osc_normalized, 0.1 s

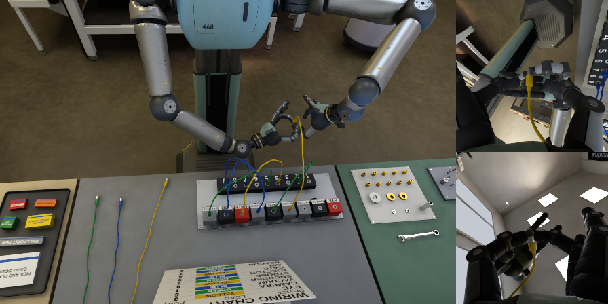R 296 277 231, -29 91 31, -89 -37 27, 6, tips 0 -14 128, 23 78 145, 0 9 130, -23 77 145. L 323 289 256, -48 -31 -82, 85 -39 -35, 32, tips 0 25 129, 23 -103 129, 0 -24 131, -23 -101 131. Base. Camera 971 -95 1049, -56 10 -83, 10 99 5

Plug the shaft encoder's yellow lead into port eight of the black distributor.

[0.000, 0.000, 0.000, 0.000, 0.000, 0.000, 1.00, 0.000, 0.000, 0.000, 0.000, 0.000, 0.000, 0.000, 0.000, 0.000, 0.000, 0.000, 0.000, 0.002, -0.011, -0.001, 0.000, 0.000, 0.000, 0.49, 0.000, 0.000, 0.000, 0.000, 0.000, 0.000, 0.000, 0.000, 0.000, 0.000, 0.000, 0.000, 0.000, 0.000, 0.000]
